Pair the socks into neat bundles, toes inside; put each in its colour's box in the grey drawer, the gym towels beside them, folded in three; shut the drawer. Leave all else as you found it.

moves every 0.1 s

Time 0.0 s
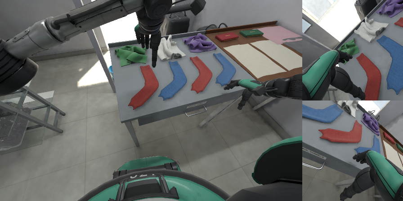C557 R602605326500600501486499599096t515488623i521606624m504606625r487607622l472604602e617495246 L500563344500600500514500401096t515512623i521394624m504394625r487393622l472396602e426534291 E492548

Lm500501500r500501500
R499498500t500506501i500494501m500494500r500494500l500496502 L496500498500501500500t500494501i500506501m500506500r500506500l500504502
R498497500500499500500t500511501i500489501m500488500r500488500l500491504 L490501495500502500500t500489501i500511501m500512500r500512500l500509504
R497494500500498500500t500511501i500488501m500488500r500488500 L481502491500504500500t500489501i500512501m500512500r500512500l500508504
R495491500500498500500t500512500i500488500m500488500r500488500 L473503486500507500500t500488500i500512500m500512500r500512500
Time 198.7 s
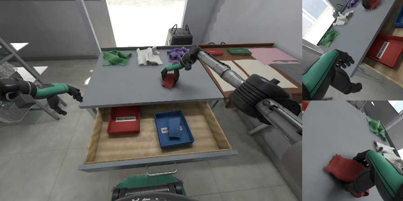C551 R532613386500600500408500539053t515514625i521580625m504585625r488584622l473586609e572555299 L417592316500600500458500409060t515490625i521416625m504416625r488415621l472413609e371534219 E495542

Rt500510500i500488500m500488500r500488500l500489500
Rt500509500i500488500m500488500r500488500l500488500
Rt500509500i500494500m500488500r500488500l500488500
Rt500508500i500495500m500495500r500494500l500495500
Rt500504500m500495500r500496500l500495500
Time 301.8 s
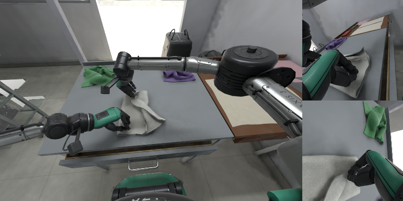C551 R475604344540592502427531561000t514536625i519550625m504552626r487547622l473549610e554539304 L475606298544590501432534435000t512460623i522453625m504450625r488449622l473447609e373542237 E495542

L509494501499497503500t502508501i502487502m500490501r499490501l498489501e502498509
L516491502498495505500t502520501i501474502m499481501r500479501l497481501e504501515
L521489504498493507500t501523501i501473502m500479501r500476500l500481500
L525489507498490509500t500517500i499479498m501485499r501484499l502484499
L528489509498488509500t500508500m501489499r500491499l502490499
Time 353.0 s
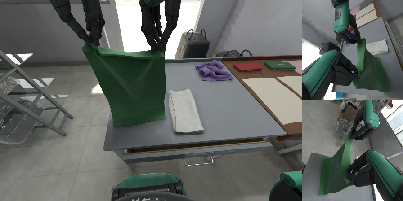C551 R503530321497600501404497529001t516536625i524551626m505552627r487547622l473549609e601513285 L465528317503600501412503452000t515462625i521450626m502453625r487453622l473452609e384519261 E495542

R498520521 L499520522
R498520521e497507505 L499520521
R498520521e497506505 L498520521
R498520521e496507506 L498520521e503504505
R498521521e495508506 L499520521
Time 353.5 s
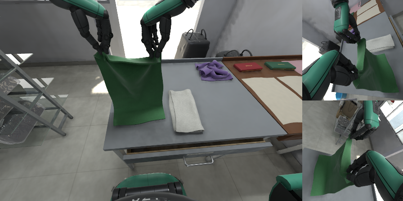C551 R502541332497600501404497529001t516536625i524551626m505552627r487547622l473549609e598517288 L465539329503600501412503452000t515462625i521450626m502453625r487453622l473452609e386523264 E495542

R499520521 L498519522
R499520521 L498521521
R498520521 L499520521
R497520521 L499520521
R498520521 L498520521
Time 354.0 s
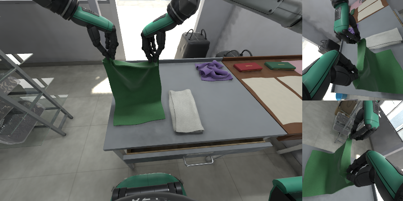C551 R501552344497600501404497529001t516536625i524551626m505552627r487547622l473549609e594521292 L464550341503600501412503452000t515462625i521450626m502453625r487453622l473452609e389526269 E495542

R499520521 L498520521
R498520521 L498520521
R498520521500500501500e491507506 L498520521
R498520521 L499520522
R498520521 L499520522
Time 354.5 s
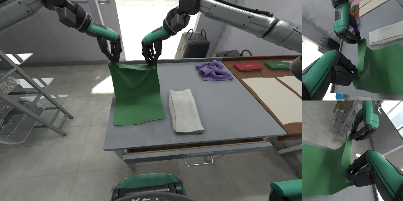C551 R500563355496600500404496529001t516536625i524551626m505552627r487547622l473549609e589526296 L463561352503600501412503452000t515462625i521450626m502453625r487453622l473452609e394531274 E495542

R498521521 L499520521e510505509
R498520521 L498520521e510504508
R498520521 L498520521
R498520521501500500500 L498520521
R498520521 L499520521
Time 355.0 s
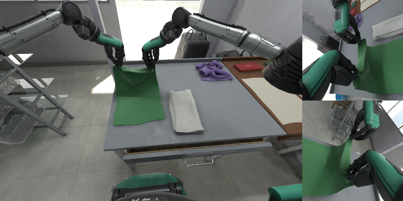C551 R499575367497600501404497529001t516536625i524551626m505552627r487547622l473549609e581532300 L462572364503600501412503452000t515462625i521450626m502453625r487453622l473452609e400534280 E495542

R498519521 L499520521
R498520521 L498520521
R498520521 L498519521
R498519521 L499519521
R498518518 L499517519
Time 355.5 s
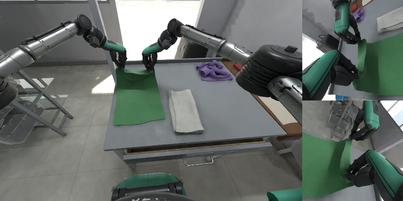C551 R498585379496600501404496529001t516536625i524551626m505552627r487547622l473549609e569538303 L461583375503600501412503452000t515462625i521450626m502453625r487453622l473452609e411539286 E495542

R499515515 L499515515
R499510511 L499510511
R499506507 L499506507
R500503503 L500503503
hold
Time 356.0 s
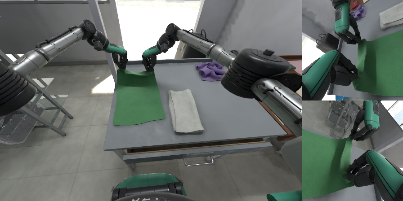C551 R498590383497600501404496529001t516536625i524551626m505552627r487547622l473549609e560540304 L460588380503600502412503452000t515462625i521450626m502453625r487453622l473452609e418541289 E495542

hold
L500499500
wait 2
R500499497 L500500496
R501500494 L501501492500499500500
R502501491500499500500 L501502486
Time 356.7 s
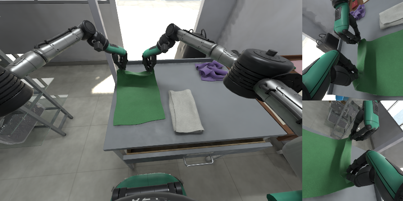C551 R498590382497600501404496529001t516536625i524551626m505552627r487547622l473549609e562540303 L460588379503600502413503452000t515462625i521450626m502453625r487453622l473452609e416541288 E495542

R502501487e518498498 L502503481500499499500e476501488
R503503484500499500500e522498497 L502506478
R504504482 L502507476500499500500
R504506480500499500500 L502510475
R503507480 L503510475500499500500
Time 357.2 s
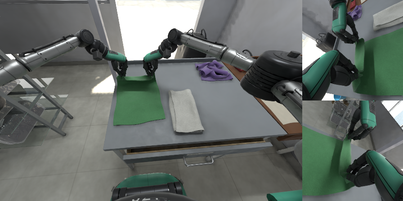C551 R500592373497600502404497528001t516536625i524551626m505552627r487547622l473549609e574540301 L462591367503600502414504450000t515462625i521450626m502453625r487453622l473452609e403543281 E495542

R503509481499499500500 L503512475
R503511482 L502513477499499499500
R503513483500499501500 L502515479
R502514483500498501500 L502517479500499500500
R503516483 L502518481e490502490
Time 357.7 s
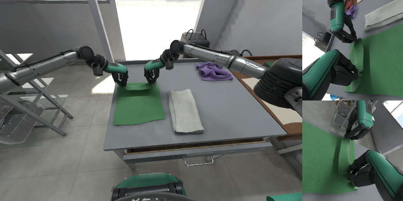C551 R501598364496600501403496526001t516536625i524551626m505552627r487547622l473549609e582543298 L463599355503600502415504448000t515462625i521450626m502453625r487453622l473452609e395546274 E495542

R502517484 L502519482500499500500
R502516487500499500500e508501496 L502518485
R501515490e504502498 L502516488499499500500
R501510494 L501511493
R500508495 L501508495
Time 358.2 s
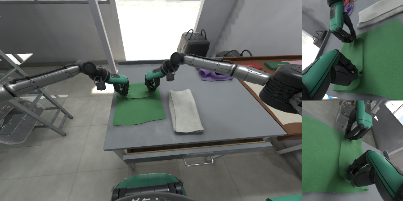C551 R502607358496600501403496525001t516536625i524551626m505552627r487547622l473549609e586545296 L464608348503600502416504447000t515462625i521450626m502453625r487453622l473452609e392547270 E495542

L501504497
L500501499
hold
hold
R501500500 L499500499t503471487l499499500
R502500499t501521492i496492496m500497497r500506500l498506501 L498500499t502481492i499509496m502501498r500494501l498494501
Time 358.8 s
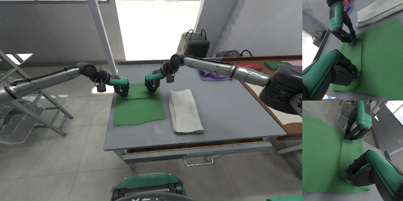C551 R502608357496600501403496525001t516536625i524551626m505552627r487547622l473549609e586546296 L464609347503600502415504447000t515462625i521450626m502453625r487453622l473451609e391548270 E495542

R503499499t499501498i497507500m499510499r500514501l498515501 L498499498t500500498i500492500m501487500r499483501l498485501
R504498499t499488500i499520501m499518499r499522500l499521500 L497499498t500514500i499481501m500477501r500479501l499478501
R504498499t499484500i499520500m500518499r500516500 L497498498t499518500i499479500m501482500r501486500l501483500
R504497499t499484500i499516498m500513499r501509499l501508499 L497497498t500517501i499483499m501484500r501491499l501491499
R504497499t500493500i499505499m500505500r501506499l501506499 L497496498t500507500i500493499m501494499r500494499l502495499
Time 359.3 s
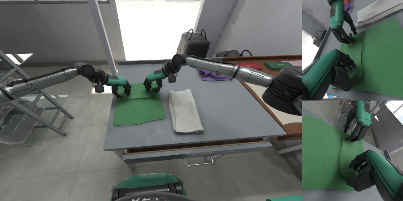C551 R504607357496600501403496525034t515523624i521572626m504572625r487568622l472570610e588545295 L463608346503600502415504447032t515477624i521429626m504431625r488432622l472429610e390548269 E495542

R504496499m500501500 L496496498i500499500m500497500l501496499
R503493499t500501500m500499500r500503500 L496493498i500501500
R503490499500499500500t500501500i500499500m500499500 L497490498t500499500
R505489497500497500500l500501500 L497489495500503500500
R506490492500494500500 L498490491500507500500
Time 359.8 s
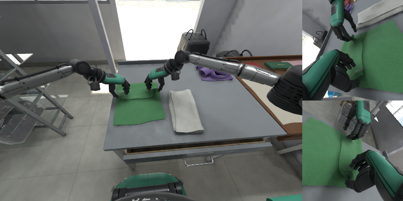C551 R506603356496600501403496523036t515522624i521572625m504572625r488572622l472574609e590544294 L461604345503600502415504448035t515478624i521428625m504428625r487428622l473425609e389546267 E495542

R506492484500492500500 L499492483500510500500
R506494476500490500500 L500495477500512500500
R505496470499489500500 L500497473500513500500
R505498468499488500500e513497492 L501498472500513500500e492497489
R504499468500489500500 L502499471500512500500e492496490
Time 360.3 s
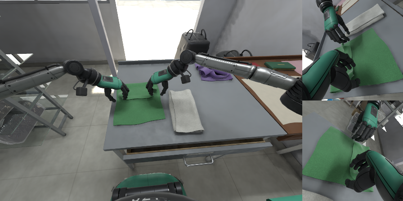C551 R509601343496600501400496504036t515522624i521572625m504572625r488572622l472574609e597543290 L461602333504600502405504468035t515478624i521428625m504428625r487428622l473425609e385545262 E495542

R504500469500490500500 L502500471499511500500
R503502468499491500500 L503503470499511500500
R503503468499491500500 L505504471500510500500
R502506469499491500500 L505506471500510500500
R502508470499492500500 L505508472499510500500
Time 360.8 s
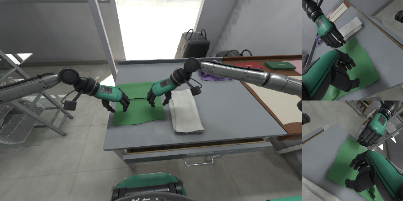C551 R510602326496600500401496487036t515522624i521572625m504572625r488572622l472574609e603544285 L463603317504600501401504487035t515478624i521428625m504428625r487428622l473425609e381545256 E495542

R502510475500493500500 L504511476499508500500
R502511481500495500500e504500496 L503513481500506500500
R501511488499497500500 L502511489
R500509494 L501509494
R500506497 L500505497499500500500
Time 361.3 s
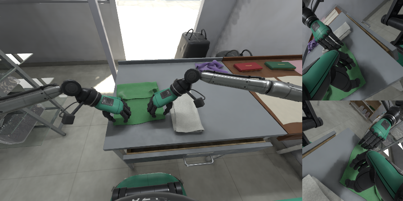C551 R511607318496600499402496479036t515522624i521572625m504572625r488572622l472574609e605545283 L464609308504600501400504496035t515478624i521428625m504428625r487428622l473425609e380547253 E495542

hold
hold
hold
R500497504t500494500i500506500m500505500r500506500l500506500 L500497504500498500500t500503500i500498500m500498500r500498500l500498500
R500494508500501501500t500489500i500511500m500511500r500511500l501508500 L499495508500495500500
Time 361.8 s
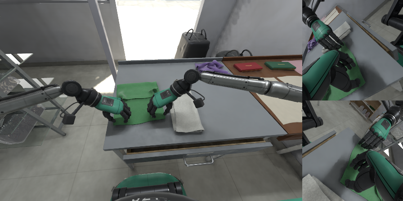C551 R511607318496600499402496479041t515519624i521575625m504575625r488575622l472578609e605545283 L464609309504600500400504494037t515479624i521427625m504427625r487427622l473424609e380547253 E495542

R500491513500501503500t500488500i500511500m500511500r500512500l500511500 L498492512501492499500m500498500r500498500
R500489517500501504500 L497489516501489499500
R500487521499502504500r500503500 L497487519500487499500e500493502
R500487525499502505500t500499500 L497488522500485499500e501492504
R500489527499502505500 L497490524501484499500
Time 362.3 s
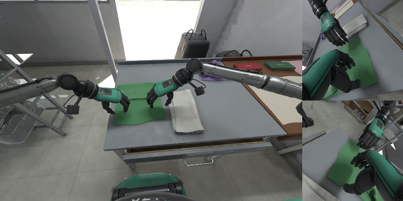C551 R511601329488599498402488482060t515509624i521584625m504584625r488585622l472587609e603545285 L463603319505600502404505471040t515481624i521426625m504426625r487425622l473424609e380545254 E495542

R500493527499502505500 L497493525501484499500
R499496528500502505500 L497495526500484499500
R499498529500502504500 L496498527500484499500
R500500531500502503500 L496500530501484499500
R500500532500502503500e482502513 L495501533501484499500
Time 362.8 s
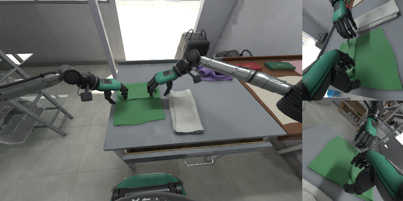C551 R510600345481598497403480486060t515509624i521584625m504584625r488585622l472587609e597548289 L461602334506600504417507444040t515481624i521426625m504426625r487425622l473424609e382545258 E495542

R499501533499501504500e479502513 L496502533501485500500
R499501533500501504500 L496504531501485500500
R498502529500502503500 L497505526501484499500
R497503525500502503500 L498507519501485499500
R495509518 L500513512501491500500
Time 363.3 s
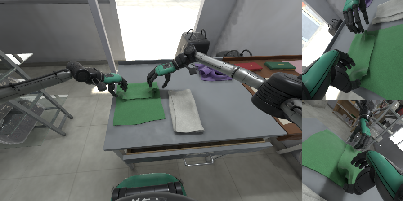C551 R509601360474596497404474488060t515509624i521584625m504584625r488585622l472587609e585551296 L459605348506600506435509424040t515481624i521426625m504426625r487425622l473424609e386546264 E495542

R494516512 L501518506
R496517507 L501517502501499500500
R497512504 L501512500e502501502
L501506500
L500501500
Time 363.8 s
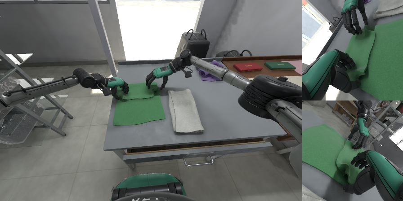C551 R507607363474597497404474488060t515509624i521584625m504584625r488585622l472587609e578554298 L460612350506600507436509423040t515481624i521426625m504426625r487425622l473424609e388548266 E495542

hold
R500500500
Lt500497500i500502500m500503500r500503500l500503500
R496500499 Lt500495500i500505500m500505500r500505500l500505500
R492500498 L499500499t500495500m500505500r500505500l500505500
R490500497 Lt500496500i500505500m500505500r500505500l500505500
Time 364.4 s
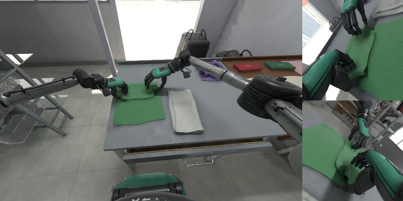C551 R505607363474597497404474488060t515509624i521584625m504584625r488585622l472587609e577554298 L459612349506600507436509423031t515476624i521430625m504430625r487430622l472428609e388548265 E495542

R490500497 L499500499t500496500i500505500m500505500r500505500l500505500
R490500497 Lt500496500i500505500m500505500r500505500l500505500
R490500497 L499499499t500496500i500505500m500505500r500505500l500505500
R490500497 L499499498t500496500i500505500m500506500r500505500l500505500
R491499496 Lt499496500i500505500m500506500r500505500l500505500
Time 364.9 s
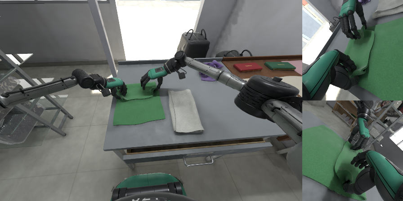C551 R500608361474597497404474488060t515509624i521584625m504584625r488585622l472587609e575554298 L459612349506600507436509423019t516471624i521438625m504438626r487438622l472436609e387548265 E495542

R495499493e505497500 L500500499t499496500i500505500m500506500r500505500l500505500
R500499490 L500500499t500496500i500505500m500506500r500506500l500505500
R502498490 Lt500495500i500506500m500506500r500506500l500505500
R502498489 L499500499t500495500i500506500m500506499r500506500l500505500
R501499490 L499500499t500495500i500507500m500507499r500506500l500505500
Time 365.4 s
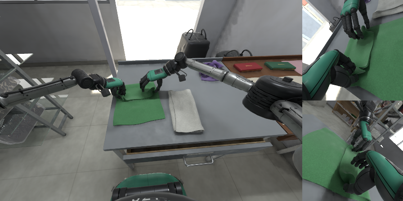C551 R499607356474597497404474488060t515509624i521584625m504584625r488585622l472587609e580554297 L458612349506600507436509423007t514467625i521444626m504445626r487446622l472444609e387548264 E495542

R501500490 Lt500494500i500508499m500507499r500506500l500505500
R502500490 Lt501493499i500508498m500506499r500506500l500505500
R503499489 L500499500499500501500t501493499i500507498m501506499l501505500
R504499490 L501495501495500504500t501489497i499508498m501504498
R503499490 L503492503492500507500t502482494i498511496m501506497
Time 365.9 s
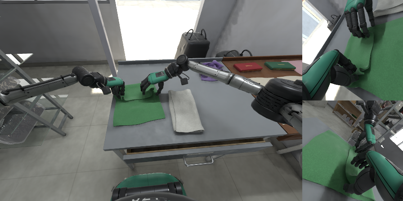C551 R501607351474597497404474488060t515509624i521584625m504584625r488585622l472587609e586554294 L459610349502600502436503423003t514466626i522448626m504448627r487453622l473451609e388547266 E495542

R504500491 L504490504490500508500t503476492i498514495m501508496
R504500491 L503490504489500509500
R505500491 L503491504489500510500
R505500490 L503493503489500510500
R505500490 L503494502488500510500
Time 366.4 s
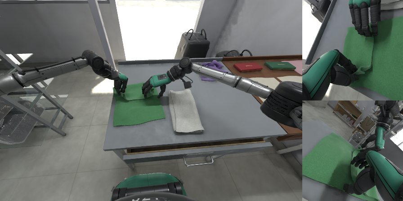C551 R503607346474597497404474488060t515509624i521584625m504584625r488585622l472587609e591554291 L459606350486597482438477425002t515466626i522449626m505449627r487453622l473451609e397543276 E495542

R505500491e508496496 L502494502489500510500
L502496502489500510500
R501499498 L502497502489500509500
L502498502489501509500
L502498502490500509500
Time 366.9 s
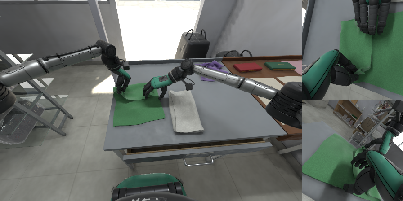C551 R504607344474597497404474488060t515509624i521584625m504584625r488585622l472587609e593553290 L460604350470588463444452433002t515466626i522450626m505449627r487453622l473451609e410541285 E495542

L501499501494500506500
hold
hold
L500500500500500500500
L500500500
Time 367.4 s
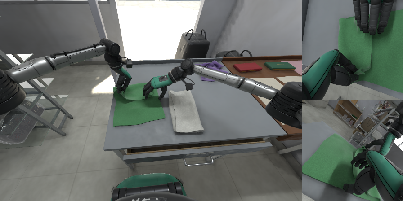C551 R504607344474597497404474488060t515509624i521584625m504584625r488585622l472587609e593553290 L460604351467585460446448435002t515466626i522450626m505449627r487453622l473451609e414540288 E495542

hold
hold
hold
R500498502500499500500 L499500500500502500500
R501497504500498501500 L499500500500504500500
R502495507500497501500 L498500500501506499500
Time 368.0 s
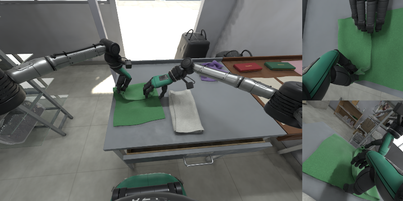C551 R504607345473596496405473486060t515509624i521584625m504584625r488585622l472587609e592553291 L459605351465585461443448437002t515466626i522450626m505449627r487453622l473451609e414540288 E495542

R503494509500496501500 L498500499501508498500
R504492511500495502500 L496501499502511498500
R504493513499494502500 L496502500502513498500
R504495515499494502500 L496502500502513498500
R503497515500494502500 L496502500502514497500e494499497
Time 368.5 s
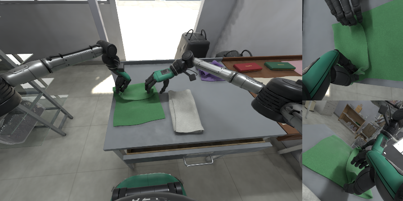C551 R507604352471595493407470477060t515509624i521584625m504584625r488585622l472587609e586553294 L457606351461588472428452449002t515466626i522450626m505449627r487453622l473451609e411541286 E495542

R502499514500494501500 L496502500502514496500
R502499513500494500500 L496502500502513496500
R502500513500494500500 L496503499502513496500
R501502512500494500500 L497503499502514496500
R501503511500494500500 L497503499502512496500
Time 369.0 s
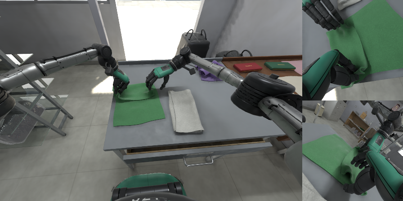C551 R507604359471595489411469467060t515509624i521584625m504584625r488585622l472587609e573553299 L456607351462592485414460467002t516466626i522450626m505449627r487453622l473451609e408543284 E495542

R501503509500495500500 L498503500501510497500
R500503506501497499500 L498502500501507498500
R500502504501498499500 L499502499500505498500
hold
L500500500500501500500
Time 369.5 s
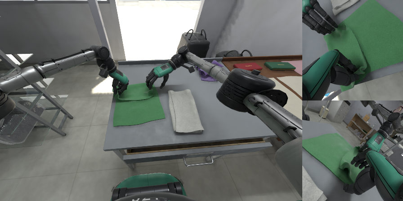C551 R508605361471595488413469463060t515509624i521584625m504584625r488585622l472587609e562552302 L455608351465593490410463476002t516466626i522449626m505449627r487453622l473451609e407544283 E495542

R500500500
hold
Lm500507496
Lt500485495i498505498m499501498r500494500l498494501
Lt499500498i499488502m499488500r499486501l498487501
Lt499511499i499481500m500483500r500477500l499479501
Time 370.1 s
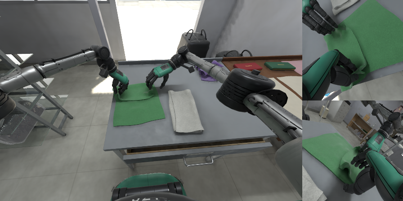C551 R508605361472595488412469463060t515509624i521584625m504584625r488585622l472587609e562552302 L455608352464593490410463476006t515465625i521444627m503443626r487444622l471443610e407544283 E495542

Lt500514499i500480500m501485499r500484500l501480499
Lt500513500i500485498m501488499r501491499l501487499
Lt500506500i500495499m500494499r501494499l501494499
Lt500501500
hold
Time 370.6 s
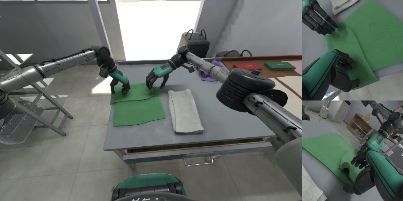C551 R508605361472595488412469463060t515509624i521584625m504584625r488585622l472587609e562552302 L455608352464593490410463476036t515479625i521428625m504428625r488428621l472426609e407544283 E495542

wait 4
L501499500
L502498500
L502496500
L501494499
L502489497
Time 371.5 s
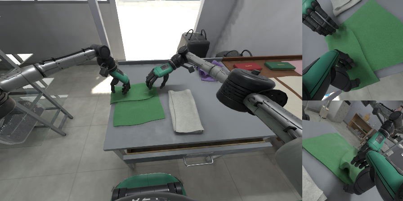C551 R508605361472595488412469463060t515509624i521584625m504584625r488585622l472587609e562552301 L456607351464593490410463476035t515478624i521428625m504428625r488428621l472426609e407544284 E495542

L502485495
L502484493
L502486493
L501492495
hold
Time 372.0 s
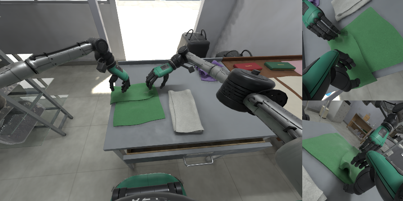C551 R508605361472595488412469463060t515509624i521584625m504584625r488585622l472587609e562552302 L457600349464593490410463476035t515478624i521428625m504428625r488428621l472426609e405541283 E495542

hold
hold
R498501497500504501500t500505500i500495500m500495500r500495500l500494500 L502499496501500499500
R497503494499508501500 L504499492501500498500
R497504492499509501500t500505500i500495500m500495500r500495500l500495500 L506500487501500496500e489499493
